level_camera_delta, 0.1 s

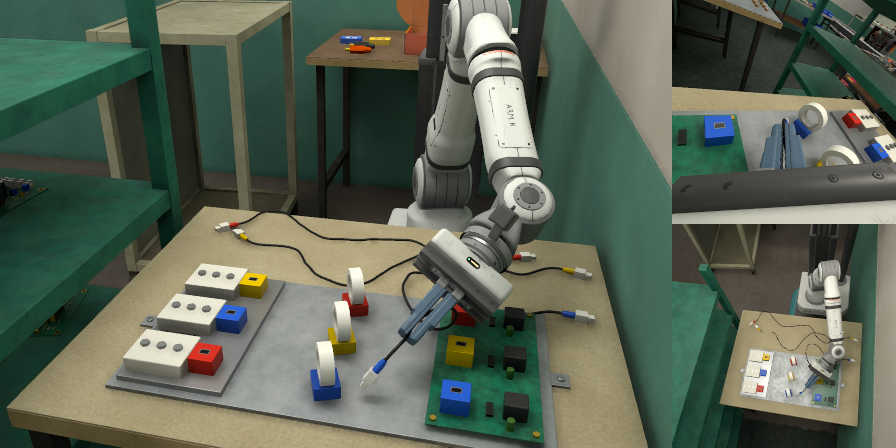R 87 444 602, -68 39 -63, -73 -49 49, 3. Base. Camera 519, 0 45 89, 100 0 0

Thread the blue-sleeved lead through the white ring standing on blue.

R498499500505492502497 B500500500
